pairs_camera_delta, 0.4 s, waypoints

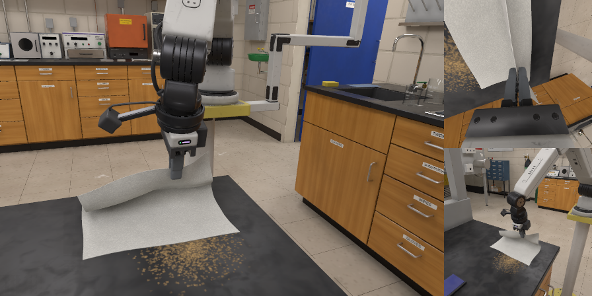R -77 36 517, -15 79 59, -34 -60 72, 2. Camera 1194, 4 -94 -34

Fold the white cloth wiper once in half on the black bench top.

position x=+19 y=+43 z=-36 rotation rx=+16.4 ry=-1.6 rz=+6.5 grip=-2
